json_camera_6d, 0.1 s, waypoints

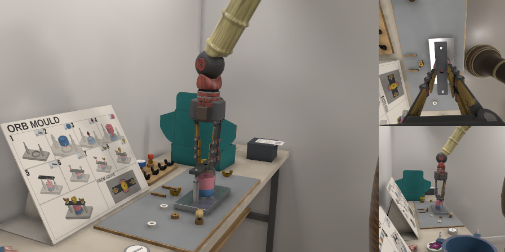R 46 101 1116, -4 98 19, 91 12 -40, 32. Camera 1259, 4 -98 -19
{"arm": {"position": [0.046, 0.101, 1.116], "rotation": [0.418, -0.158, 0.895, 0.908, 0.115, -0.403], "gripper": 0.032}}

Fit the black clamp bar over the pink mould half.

{"arm": {"position": [0.046, 0.110, 1.118], "rotation": [0.418, -0.158, 0.895, 0.908, 0.115, -0.403], "gripper": 0.024}}
